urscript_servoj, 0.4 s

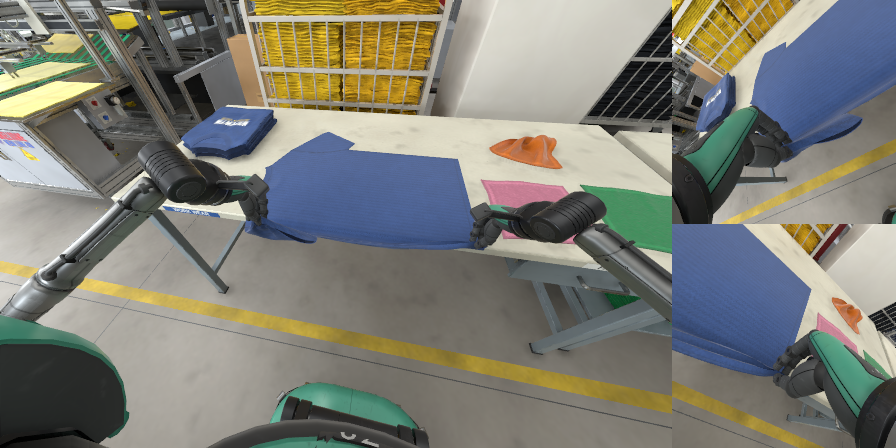R joints 34 54 -35 113 36 -71 42, 525 -244 843, 0 0 -100, 100 0 0, 1, tips 16 36 124, 24 52 126, 5 52 125, -12 48 122, -28 88 110. L joints 13 56 -4 135 41 -87 39, 436 261 921, -1 0 -100, -100 -1 1, 0, tips 14 -42 125, 20 -55 126, 4 -52 125, -12 -47 122, -28 -88 110. Torso joints 237. Base. Head 12 41. Camera 139 17 1286, 64 15 -75, 20 -98 -3
servoj([0.5943, 0.9413, -0.6059, 1.9742, 0.6231, -1.2365, 0.7264]) # right
rq_move(253) # right
set_thumb([0.016, 0.036, 0.124]) # right
set_index([0.024, 0.052, 0.126]) # right
set_middle([0.005, 0.052, 0.125]) # right
set_ring([-0.012, 0.048, 0.122]) # right
set_little([-0.028, 0.088, 0.110]) # right
servoj([0.2195, 0.9710, -0.0730, 2.3626, 0.7238, -1.5144, 0.6762]) # left
rq_move(255) # left
set_thumb([0.014, -0.042, 0.125]) # left
set_index([0.020, -0.055, 0.126]) # left
set_middle([0.004, -0.052, 0.125]) # left
set_ring([-0.012, -0.047, 0.122]) # left
set_little([-0.028, -0.088, 0.110]) # left
set_torso([0.237])
set_base([0.000, 0.000, 0.0000])
set_head([0.2013, 0.7217])

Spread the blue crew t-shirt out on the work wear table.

servoj([0.6454, 0.9116, -0.6071, 1.9384, 0.6410, -1.2651, 0.6969]) # right
rq_move(255) # right
set_thumb([0.019, 0.068, 0.109]) # right
set_index([0.019, 0.034, 0.117]) # right
set_middle([0.005, 0.043, 0.120]) # right
set_ring([-0.012, 0.047, 0.122]) # right
set_little([-0.028, 0.089, 0.110]) # right
servoj([0.4938, 0.9070, -0.2152, 2.2094, 0.7474, -1.5811, 0.6233]) # left
set_thumb([0.019, -0.075, 0.108]) # left
set_index([0.019, -0.035, 0.117]) # left
set_middle([0.005, -0.043, 0.120]) # left
set_little([-0.028, -0.089, 0.110]) # left
set_base([0.000, 0.000, -0.0001])
set_head([0.2030, 0.7203])
